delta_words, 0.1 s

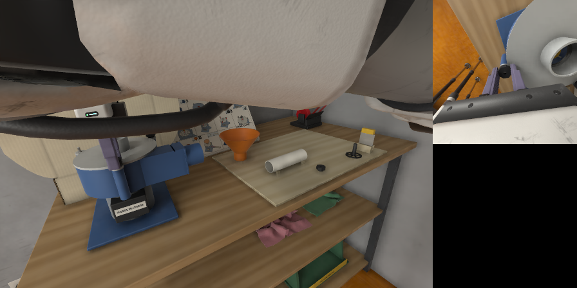R -223 160 366, 0 100 0, -33 0 94, 25. Base. Camera 362, -3 36 93, 100 9 0

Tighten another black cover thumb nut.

R right 1 cw 26 close 25 B500500500
